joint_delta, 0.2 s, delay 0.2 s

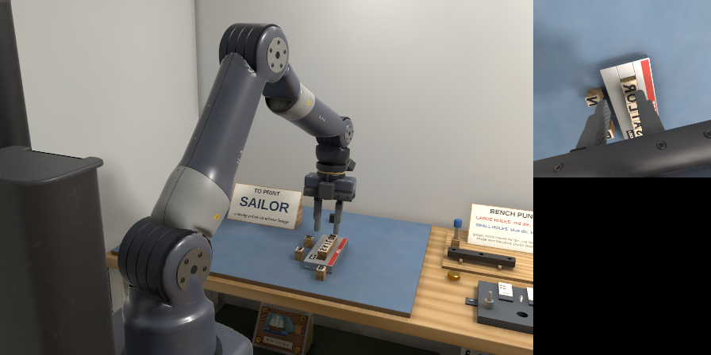R joints 12 41 76 -1 67 163, 530 -103 69, -9 0 -100, 9 -100 -1, 34. Torso joints 477. Base. Camera -503 -433 537, 86 40 -31, 43 -90 0

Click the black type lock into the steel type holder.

R459632257515569504500 B500500500
